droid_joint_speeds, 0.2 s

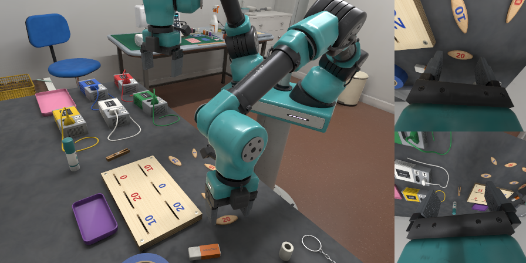R joints -12 26 105 -24 55 27, 588 -230 232, 0 0 -100, 0 100 0, 94. L joints -12 66 61 -23 59 75, 797 107 34, 0 0 -100, -76 65 0, 67. Camera 1169 236 474, -74 -43 -53, -52 85 4

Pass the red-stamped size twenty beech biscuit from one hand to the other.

[0.00, 0.00, 0.00, 0.00, 0.00, 0.00, 0.00, 0.03, 0.08, 0.02, -0.03, -0.10, 0.02, 0.29]
